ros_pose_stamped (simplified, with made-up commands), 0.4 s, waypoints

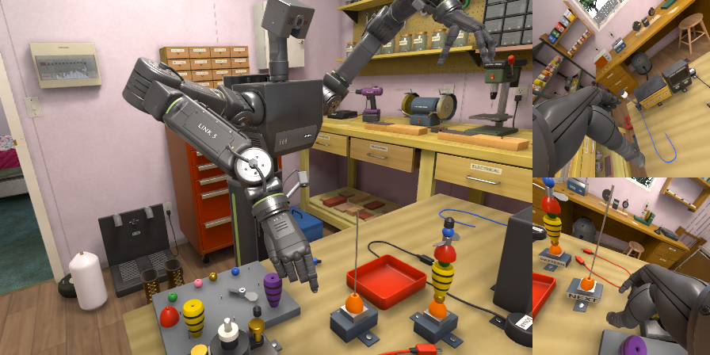R 544 -420 93, 15 24 -96, 87 -50 2, 24, tips 12 14 104, 13 64 105, 5 37 62, -8 34 55, -18 33 50. L 553 133 426, 0 0 -100, -100 0 0, 81, tips 13 10 103, 18 -89 104, 3 -90 105, -11 -90 102, -24 -88 86. Base. Camera 852 -763 419, -72 62 -31, 66 75 -5
right_pose: {position: {x: 0.5442, y: -0.4204, z: 0.0932}, orientation: {x: -0.855, y: -0.497, z: -0.129, w: 0.066}}
right_gripper: {position: 0.0237}
right_thumb: {thumb_x: 0.0121, thumb_y: 0.0141, thumb_z: 0.1043}
right_index: {index_x: 0.0125, index_y: 0.0640, index_z: 0.1054}
right_middle: {middle_x: 0.0054, middle_y: 0.0368, middle_z: 0.0618}
right_ring: {ring_x: -0.0084, ring_y: 0.0341, ring_z: 0.0548}
right_little: {little_x: -0.0181, little_y: 0.0328, little_z: 0.0499}
left_pose: {position: {x: 0.5528, y: 0.1328, z: 0.4256}, orientation: {x: 0.707, y: -0.707, z: -0.001, w: 0.001}}
left_gripper: {position: 0.0806}
left_thumb: {thumb_x: 0.0127, thumb_y: 0.0104, thumb_z: 0.1033}
left_index: {index_x: 0.0177, index_y: -0.0890, index_z: 0.1043}
left_middle: {middle_x: 0.0033, middle_y: -0.0895, middle_z: 0.1052}
left_ring: {ring_x: -0.0105, ring_y: -0.0901, ring_z: 0.1021}
left_little: {little_x: -0.0236, little_y: -0.0879, little_z: 0.0857}
base: {forward: 0.0000, left: 0.0000, turn_left: 0.000}

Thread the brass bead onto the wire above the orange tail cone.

right_pose: {position: {x: 0.3985, y: -0.4771, z: 0.1076}, orientation: {x: -0.790, y: -0.590, z: -0.133, w: 0.099}}
right_gripper: {position: 0.0238}
right_thumb: {thumb_x: 0.0122, thumb_y: 0.0134, thumb_z: 0.1044}
right_middle: {middle_x: 0.0054, middle_y: 0.0368, middle_z: 0.0619}
right_ring: {ring_x: -0.0084, ring_y: 0.0341, ring_z: 0.0549}
right_little: {little_x: -0.0179, little_y: 0.0329, little_z: 0.0499}
left_pose: {position: {x: 0.5531, y: 0.1332, z: 0.4254}, orientation: {x: 0.707, y: -0.707, z: -0.001, w: 0.000}}
base: {forward: -0.0001, left: -0.0001, turn_left: 0.000}
